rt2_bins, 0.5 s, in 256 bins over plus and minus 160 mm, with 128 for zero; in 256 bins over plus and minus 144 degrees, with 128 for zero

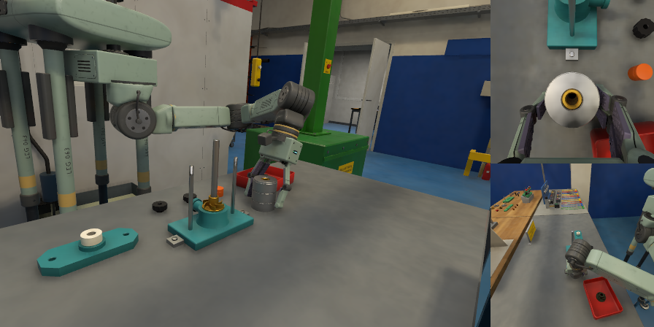R 667 11 26, -8 -33 -94, -97 25 0, 72. Base. Camera 899 -559 273, -44 86 -27, 88 47 7

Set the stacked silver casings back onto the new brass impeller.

0 128 128 128 128 128 128 196 128 128 128
